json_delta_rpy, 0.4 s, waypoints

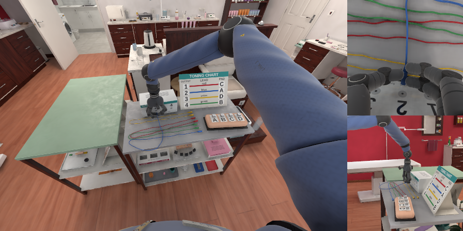R 819 108 52, 0 0 -100, -27 96 0, 2, tips 0 -14 159, 15 10 160, -15 12 160. Base. Camera 140 -4 745, 70 -1 -72, -2 -100 0

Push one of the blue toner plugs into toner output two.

{"arm": {"position": {"x": 5.0, "y": 2.4, "z": 0.7}, "rotation": {"roll": 0.5, "pitch": 0.0, "yaw": 0.0}, "grip": 0.00, "thumb": {"thumb_x": 0.0, "thumb_y": 10.0, "thumb_z": -6.0}, "index": {"index_x": 0.0, "index_y": -7.9, "index_z": -4.9}, "middle": {"middle_x": 0.0, "middle_y": -9.0, "middle_z": -5.0}}}
